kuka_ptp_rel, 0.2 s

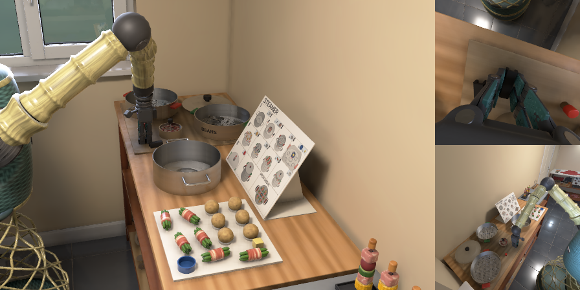R joints 129 11 42 110 -56 -47 82, 655 32 29, 0 1 -100, 26 97 1, 21. Torso joints 578. Base. Camera -52 -1656 927, 48 75 -45, 85 -52 3

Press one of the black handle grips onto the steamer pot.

GRIP(8.6)
